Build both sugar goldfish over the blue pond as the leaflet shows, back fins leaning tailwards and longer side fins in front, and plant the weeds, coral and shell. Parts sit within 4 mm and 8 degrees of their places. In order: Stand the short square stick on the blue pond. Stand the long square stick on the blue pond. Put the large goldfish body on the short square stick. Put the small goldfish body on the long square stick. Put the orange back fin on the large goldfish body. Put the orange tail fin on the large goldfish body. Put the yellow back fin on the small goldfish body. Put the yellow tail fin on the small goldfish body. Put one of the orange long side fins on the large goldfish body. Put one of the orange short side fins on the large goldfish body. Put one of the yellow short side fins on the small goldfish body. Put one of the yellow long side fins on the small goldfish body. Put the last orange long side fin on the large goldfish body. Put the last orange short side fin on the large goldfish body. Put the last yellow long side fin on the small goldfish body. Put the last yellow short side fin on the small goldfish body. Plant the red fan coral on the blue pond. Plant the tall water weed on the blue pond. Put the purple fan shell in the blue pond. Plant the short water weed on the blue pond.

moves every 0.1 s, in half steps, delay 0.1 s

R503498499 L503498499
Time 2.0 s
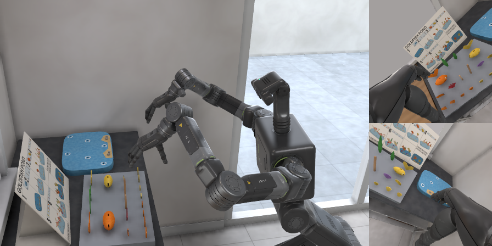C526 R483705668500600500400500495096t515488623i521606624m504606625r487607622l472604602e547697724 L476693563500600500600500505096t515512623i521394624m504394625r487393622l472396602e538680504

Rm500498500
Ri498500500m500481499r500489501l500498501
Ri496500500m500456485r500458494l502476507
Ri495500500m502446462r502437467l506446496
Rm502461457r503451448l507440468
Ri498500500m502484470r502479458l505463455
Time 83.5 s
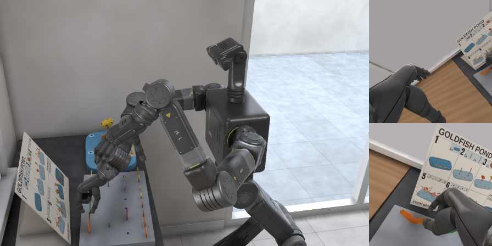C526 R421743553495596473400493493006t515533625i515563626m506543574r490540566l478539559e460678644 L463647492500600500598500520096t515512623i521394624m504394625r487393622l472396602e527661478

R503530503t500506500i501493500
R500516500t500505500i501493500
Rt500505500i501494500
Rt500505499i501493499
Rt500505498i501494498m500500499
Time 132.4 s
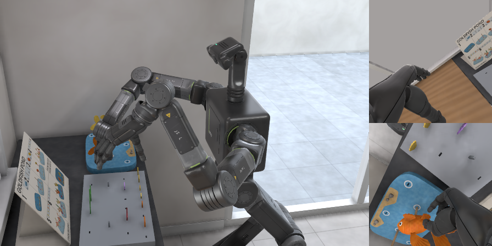C526 R423741658482541589504591459009t515530624i516564625m506544570r490540563l479539557e462663684 L463647492500600500598500520096t515512623i521394624m504394625r487393622l472396602e527661478

R541494449467460486500m500500502r500500502l500500502
R545498454462454482500m500500502r500500502
R545500456458452481500m500500502r500500502l501500501
R545504456458452481500m500500502l501500501
R545504456458452481500m500500502
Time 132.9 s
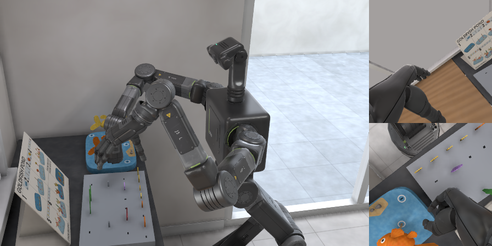C526 R432742645462568562533573440009t515530624i516564625m506543573r490540565l479539559e466663695 L463646492500600500598500520096t515512623i521394624m504394625r487393622l472396602e527661478

R545504456458452481500
R542502458460452482500
R542504459460452482500
R540504459458452481500
R540506459458452481500
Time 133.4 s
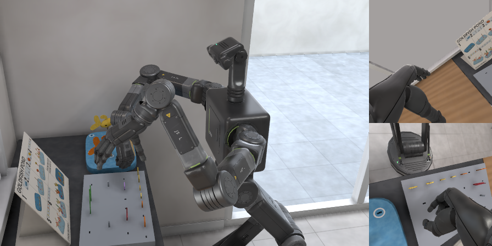C526 R442744633458589518567544441009t515530624i516564625m506543574r490540566l479539560e470669704 L463646492500600500598500520096t515512623i521394624m504394625r487393622l472396602e527661478

R538506458458452481500
R539508456458450481500
R538508458458450481500
R538508458460450482500
R539508456460450482500
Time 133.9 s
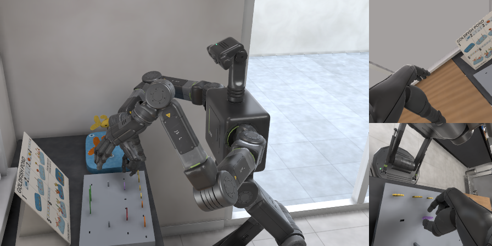C526 R451746620474593473592515463009t515530624i516564625m506543574r490540566l479539560e472679707 L463646492500600500598500520096t515512623i521394624m504394625r487393622l472396602e527661478

R537510454458452481500
R535510455458452481500
R535512455457452483500
R533512454461454484500
R532516458465458486500
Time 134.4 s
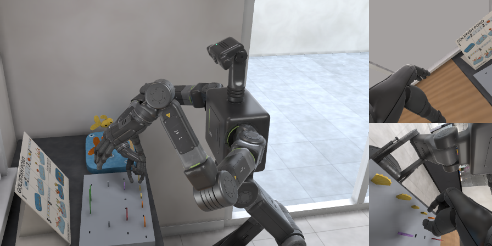C526 R461748608505579439600494500009t515530624i516564625m506543574r490540566l479539560e470691698 L463646492500600500598500520096t515512623i521394624m504394625r487393622l472396602e527661478

R523520466474470489500
R515526476485482495500e491524465
R506518487
hold
hold
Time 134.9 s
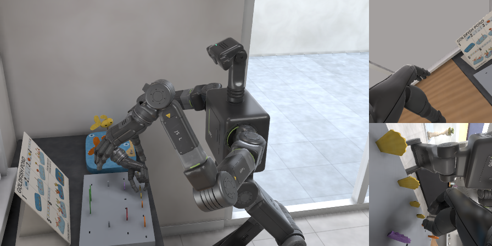C526 R464752602519570431598490516009t515530624i516564625m506543574r490540566l479539560e468697691 L463646492500600500598500520096t515512623i521394624m504394625r487393622l472396602e527661478

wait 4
R501498503
hold
hold
R503510497t500505500i500495500
R506522494501500498500
R507526492t499505500i500495500
R505522493t500505500i501495500
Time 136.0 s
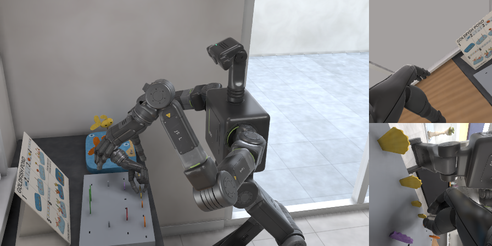C526 R465754601519570432598489516004t515533624i516560626m506543574r490540566l479539560e468698690 L463646492500600500598500520096t515512623i521394624m504394625r487393622l472396602e527661478

R502512494t500504500i501495500
Rt500505500i501495500
Rt500505500i500495500
Rt500501500i500497500
Rt501504498i501494497m500500499l500500499
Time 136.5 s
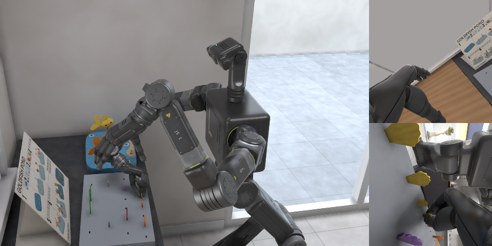C526 R465757600519571432598489516000t515539625i516555626m506543574r490540566l479539560e468700688 L463646492500600500598500520096t515512623i521394624m504394625r487393622l472396602e527661478

Rt501509496i502490495m500500497r500500497l500500497
R501494503t501512495i502489495
R501488503i502490496m500500497r500500497l501500497
R501476503m500500497r500500497l501501498
R501466503m500500497l501501498
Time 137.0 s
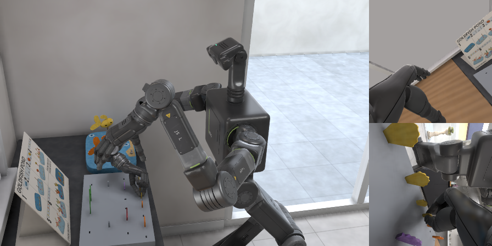C526 R465756600519571432598489516000t515540624i517553625m506544570r490540562l479539556e468699689 L463647492500600500598500520096t515512623i521394624m504394625r487393622l472396602e527661478

R501454503m500500497r500500497l500500498
R501444503
R499432508502506505500m500500497r500501497l500500498
R497418516507512511500
R493402527513522517500t502510497m500500497r500501498l500501498
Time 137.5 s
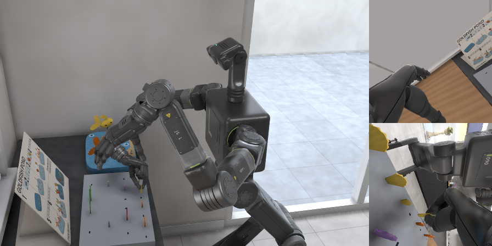C526 R465744601516572432599490514000t515540624i517553625m507544566r490541558l478540553e467692694 L463647492500600500598500520096t515512623i521394624m504394625r487393622l472396602e527661478

R488392536518530521500
R481392548522536527500
R475404561524538529500m500501499r500501499l500501499
R467420577525540532500
R461440588524540529500e549436566
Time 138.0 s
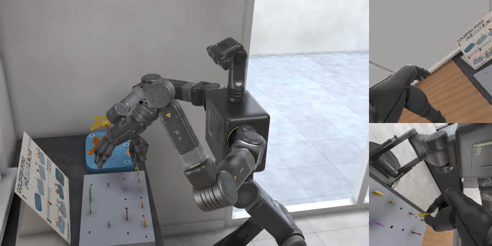C526 R459721612484582445599511488000t515540624i517553625m507544563r490542556l478541551e474673710 L463646492500600500598500520096t515512623i521394624m504394625r487393622l472396602e527661478

R456462597524540529500
R452478602524538528500
R451492604522536527500
R449498603522534527500
R447500602522534527500
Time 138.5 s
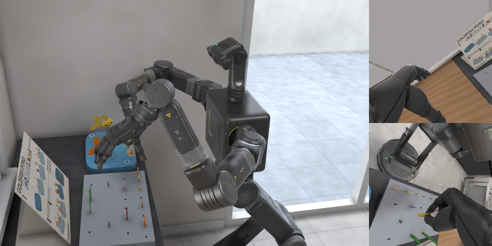C526 R448714633453583469587535465000t515540624i517553625m507545563r490542556l478542551e484666721 L463646492500600500598500520096t515512623i521394624m504394625r487393622l472396602e527661478

R447502602522534527500
R447500602522536527500
R447502602522536527500
R447502602522536527500
R447508602522534527500
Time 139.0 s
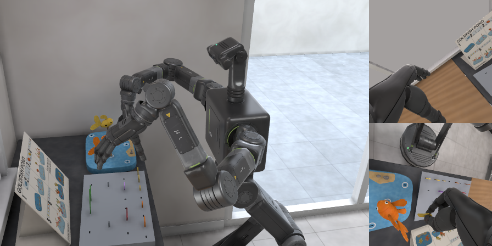C526 R432714661430571503561562451000t515540624i517553625m507545563r490542556l478542551e496667730 L463646492500600500598500520096t515512623i521394624m504394625r487393622l472396602e527661478

R447516602522536527500e526506517
R447528598524536528500e518506510
R450544589524538529500e509510505
R455562582524536529500e500516500
R465570570519530524500
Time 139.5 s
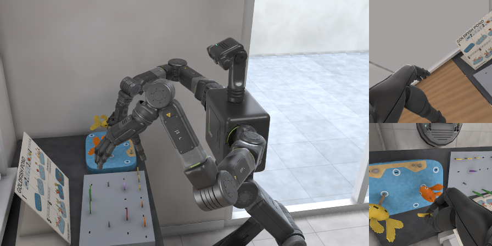C526 R419720686422550537529582450000t515540624i517553625m507545563r490542556l478542551e500669733 L463646492500600500598500520096t515512623i521394624m504394625r487393622l472396602e527661478

R475566561515522518500
R485548548507512511500
R493528538
R498508523
hold
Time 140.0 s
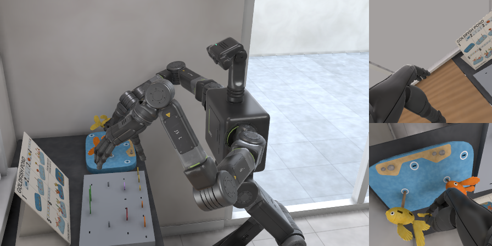C526 R414731699423538551514588455000t515540624i517553625m507545563r490542556l478542551e501672733 L463646492500600500598500520096t515512623i521394624m504394625r487393622l472396602e527661478

hold
hold
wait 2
R503498499
R503498497
hold
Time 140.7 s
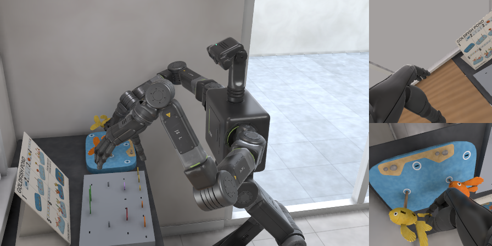C526 R415732700423539551514588454000t515540624i517553625m507545563r490542556l478542551e501672734 L463646492500600500598500520096t515512623i521394624m504394625r487393622l472396602e527661478

R501498498
hold
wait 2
R499496504496504501500
R497496508491508501500
R497496509489508500500t503510496r499501500
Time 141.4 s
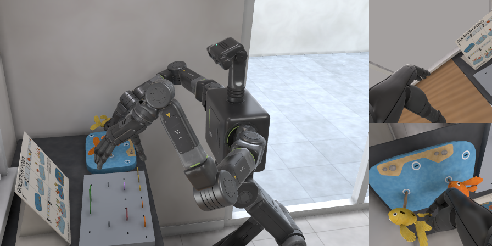C526 R414732700424540551513587452000t515540624i517553625m507545563r490542556l478542551e501672734 L463646492500600500598500520096t515512623i521394624m504394625r487393622l472396602e527661478

R499498508
R499500508
R501502509
R501502509
R500502511
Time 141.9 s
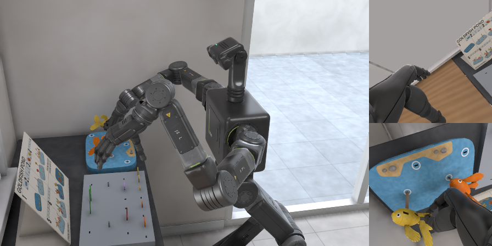C526 R414732702425541552512585449000t516540624i517553625m507545563r489543556l478542551e502672734 L463646492500600500598500520096t515512623i521394624m504394625r487393622l472396602e527661478

R500502511
R500504511
R501504509
R501504509
R499502508
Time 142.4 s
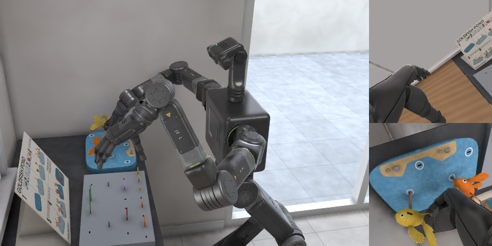C526 R414733705425541552512585449000t516540624i517553625m507545563r489543556l478542551e504673735 L463646492500600500598500520096t515512623i521394624m504394625r487393622l472396602e527661478

R499502510
R499502508
hold
hold
Rt502509497i501491497
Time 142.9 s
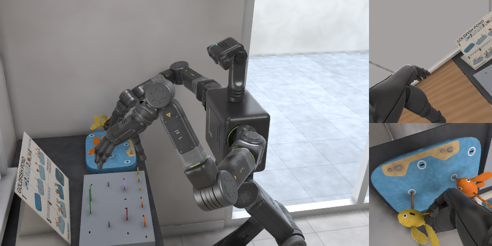C526 R413734706425541552512585449000t516540624i517553625m507545563r489543556l478542551e504673735 L463646492500600500598500520096t515512623i521394624m504394625r487393622l472396602e527661478

R501500503t501504499i500496499
Rt500499500i500501500
hold
Rt500499500i500502500
Rt501498500i500502500
